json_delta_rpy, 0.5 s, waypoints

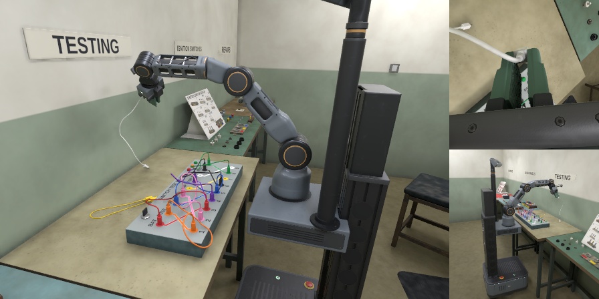R 643 -46 334, 23 -59 -78, -32 -80 51, 11. Base. Camera 35 958 532, 27 -90 -34, -96 -29 2

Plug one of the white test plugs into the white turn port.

{"arm": {"position": {"x": -140.0, "y": 44.9, "z": -120.9}, "rotation": {"roll": 14.7, "pitch": -12.1, "yaw": -29.0}, "grip": 0.00}}
